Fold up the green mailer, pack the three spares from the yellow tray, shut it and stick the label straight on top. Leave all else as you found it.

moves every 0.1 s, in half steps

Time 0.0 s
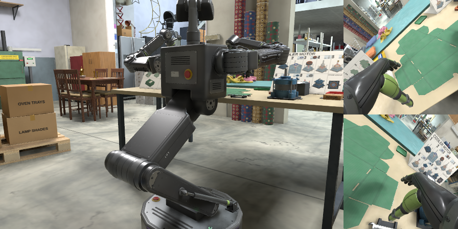C510 R603517659500600500572500570096t515488623i521606624m504606625r487607622l472604602e630487582 L512499712500600499429499430096t515512623i521394624m504394625r487393622l472396602e439495672

R500498498 L500498498
R500494498 L500494498
R500486498e498488502 L500484498e500490500
R500474498e500476502 L502472496e500478500
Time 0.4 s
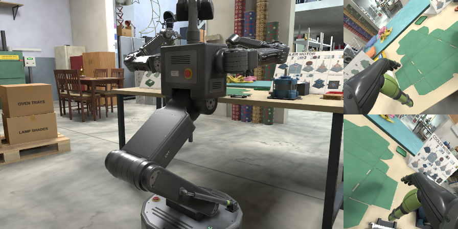C510 R603515659500600500572500570096t515488623i521606624m504606625r487607622l472604602e630486582 L512497712500600499429499430096t515512623i521394624m504394625r487393622l472396602e439493672

R500462498e500464500 L502462496e502468502
R500454496e498456500 L502454498e500460500
R502446496e498452500 L500444498e498446498
R502446498e498452502 L500446498e498448498
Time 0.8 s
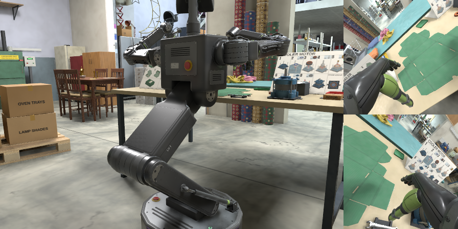C510 R603504659500600500572500570096t515488623i521606624m504606625r487607622l472604602e630477582 L512486712500600499429499430096t515512623i521394624m504394625r487393622l472396602e438483672

R500452498e498454502 L500450498e500456500
R500456498e498456502 L500454498e500462502
R500456498e498458502 L500456498e500462502
R500456496e498458502 L502456496e500462500
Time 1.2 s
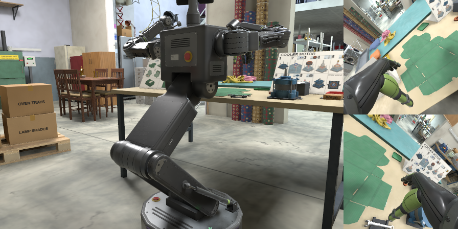C510 R603496659500600500572500570096t515488623i521606624m504606625r487607622l472604602e630467582 L512478712500600499429499430096t515512623i521394624m504394625r487393622l472396602e438473672

R500458496e498458502 L502456496e500462500
R500458496e498458502 L500456496e500462500
R500460498e498462502 L500460498e500466502
R500462498e498462502 L500460498e502468502
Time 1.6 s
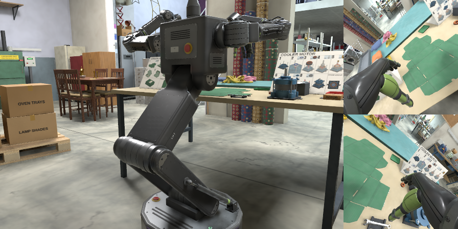C510 R603486659500600500572500570096t515488623i521606624m504606625r487607622l472604602e630458582 L512468712500600499429499430096t515512623i521394624m504394625r487393622l472396602e438464672

R500456498e498458502 L500456498e500462502
R500456496e498458502 L500456496e500462500
R500460496e498462502 L500460496e500466500
R500464496e500466502 L502464496e502470502
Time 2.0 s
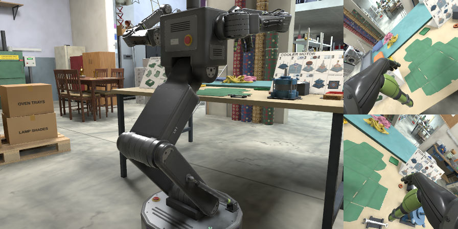C510 R603477659500600500572500570096t515488623i521606624m504606625r487607622l472604602e630450582 L512460712500600499429499430096t515512623i521394624m504394625r487393622l472396602e438456672

R500466498e500466502 L502464498e502474504
R500472498e500470502 L500472498e504482504
R500486496e500482500 L500484496e502492502
hold
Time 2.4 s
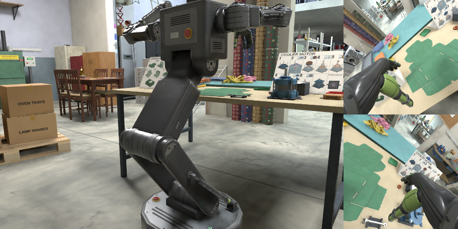C510 R603473659500600500572500570096t515488623i521606624m504606625r487607622l472604602e630444582 L512455712500600499429499430096t515512623i521394624m504394625r487393622l472396602e439451672

hold
hold
hold
R502496498
B500502501
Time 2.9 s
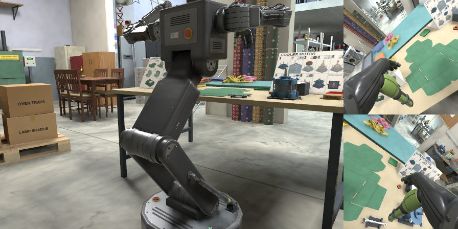C510 R603473659500600500572500570096t515488623i521606624m504606625r487607622l472604602e630444582 L512455712500600499429499430096t515512623i521394624m504394625r487393622l472396602e439451672

B500508503
B499516507
B498525511
B498533515
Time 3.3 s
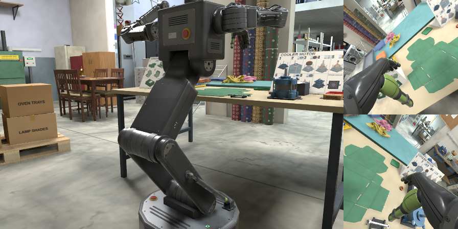C510 R597473664500600500570500571096t515488623i521606624m504606625r487607622l472604602e625443588 L506455715499600499430499429096t515512623i521394624m504394625r487393622l472396602e432451675

B497540517
B497546520
B496550522
B496553523
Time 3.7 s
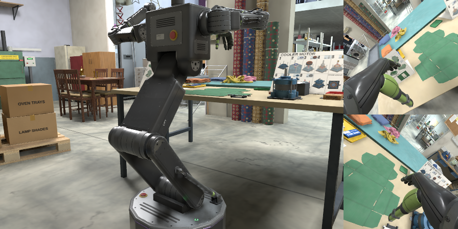C510 R576473682500600500566500575096t515488623i521606624m504606625r487607622l472604602e609443607 L481455727500600499434499425096t515512623i521394624m504394625r487393622l472396602e411451682

B496555524
B496556524
B495556524
B496554523
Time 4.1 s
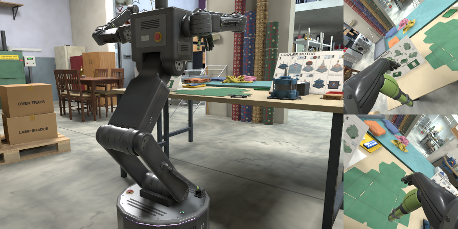C510 R548473702500600500560500580096t515488623i521606624m504606625r487607622l472604602e587443629 L451455740500600499440499420096t515512623i521394624m504394625r487393622l472396602e384451690

B496550522
B497546520
B497540518
B498533515
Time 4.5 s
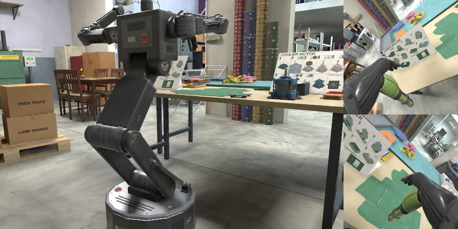C510 R524473716500600500555500583096t515488623i521606624m504606625r487607622l472604602e568444646 L424455749500600499445499416096t515512623i521394624m504394625r487393622l472396602e361451694

B498525511
B499517507
B500509504
hold
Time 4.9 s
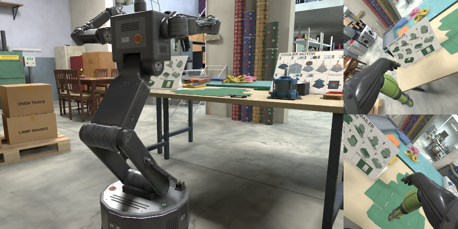C510 R515473722500600500553500585096t515488623i521606624m504606625r487607622l472604602e560444653 L414455751500600499447499415096t515512623i521394624m504394625r487393622l472396602e352450695

hold
hold
hold
hold
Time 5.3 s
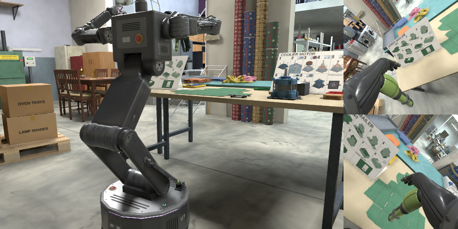C510 R515473722500600500553500585096t515488623i521606624m504606625r487607622l472604602e560444653 L415455751500600499447499415096t515512623i521394624m504394625r487393622l472396602e352451696

hold
hold
hold
R502498496
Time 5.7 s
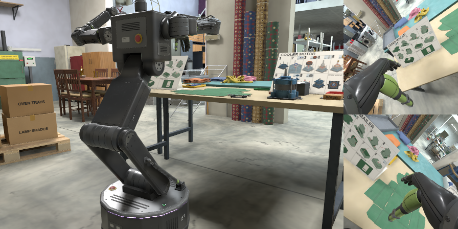C510 R515473722500600500553500585096t515488623i521606624m504606625r487607622l472604602e560443653 L414455751500600499447499415096t515512623i521394624m504394625r487393622l472396602e352451696

R500500496500500502500
R496502496498500506500
R494506494497500510500
R491510491497502516500e506502496
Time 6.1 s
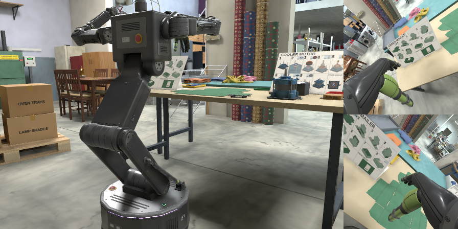C510 R514474721496600499553503585096t515488623i521606624m504606625r487607622l472604602e560445653 L414455751500600499447499415096t515512623i521394624m504394625r487393622l472396602e352451696

R489514489496504522500e511504491
R485516487494504527500e510512493
R481516483492504533500e510516493
R477516482489506539500e515516487
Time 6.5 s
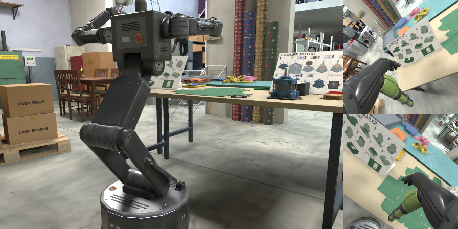C510 R509478719476597494553518583096t515488623i521606624m504606625r487607622l472604602e563447651 L414455751500600499447499415096t515512623i521394624m504394625r487393622l472396602e352451696

R474514480487508543500e517516485
R470510476486512549500e521526482
R468502476484514553500e523526480
R468496476482518558500e522528476
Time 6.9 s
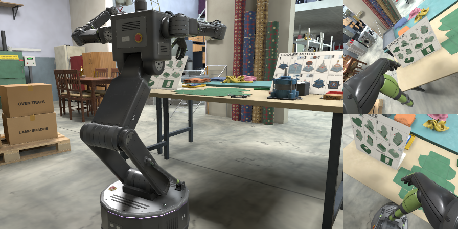C510 R503479715447584489550542576096t515488623i521606624m504606625r487607622l472604602e567451647 L414455751500600499447499415096t515512623i521394624m504394625r487393622l472396602e352451696

R470488474479520564500e524528472
R472476476477524568500e526530468
R476466480473528570500e524530468
R485454483468530575500e522530468
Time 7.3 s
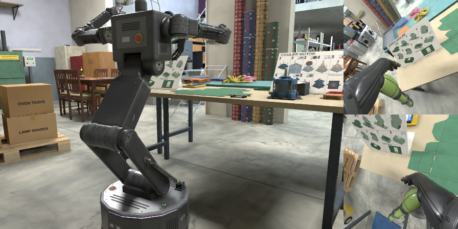C510 R494474710409541491529578556096t515488623i521606624m504606625r487607622l472604602e573458640 L414455751500600499447499415096t515512623i521394624m504394625r487393622l472396602e352451696

R497442488466532577500e523530462
R512438495462534579500e523532458
R528432504458536583500e523530454
R547430510454538586500e520530452
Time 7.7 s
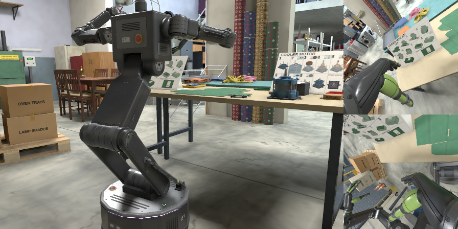C510 R495458710403482514486595527096t515488623i521606624m504606625r487607622l472604602e578464630 L414455751500600499447499415096t515512623i521394624m504394625r487393622l472396602e352451696

R567432517448538586500e520530448
R588440521447538588500e518530446
R606450524445538591500e516528445
R622464525443536591500e514524445
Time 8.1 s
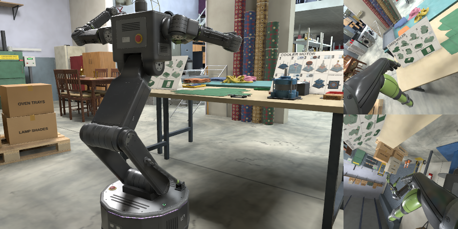C510 R515444717440442555432573503096t515488623i521606624m504606625r487607622l472604602e583470619 L414455751500600499447499415096t515512623i521394624m504394625r487393622l472396602e352451696

R634482524443534593500e512522443
R646502521443534595500e510520443
R654522514441536597500e509516439
R659542508441538599500e507514439
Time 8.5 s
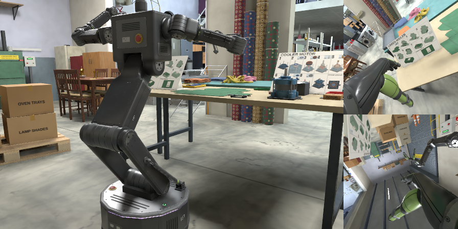C510 R548445724500454589401512506096t515488623i521606624m504606625r487607622l472604602e585474606 L414455751500600499447499415096t515512623i521394624m504394625r487393622l472396602e352451696

R662560497442542601500
R657578486441544599500
R642590473445546595500
R619594463449544588500
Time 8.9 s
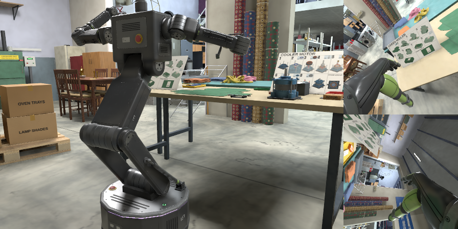C510 R584463722544514589424454546096t515488623i521606624m504606625r487607622l472604602e586475594 L414455751500600499447499415096t515512623i521394624m504394625r487393622l472396602e352451696

R596598450450542582500
R578596440454542574500e497502466
R559588433457542568500e496506472
R541578433458538559500e498498476
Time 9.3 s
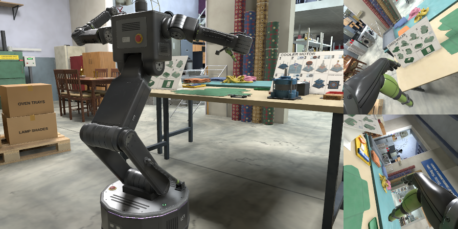C510 R602487709544568558475447581096t515488623i521606624m504606625r487607622l472604602e586474586 L414455751500600499447499415096t515512623i521394624m504394625r487393622l472396602e352451696

R529564434462536547500
R521554436465532539500
R513542441466530533500
R510532443468528527500e500500496
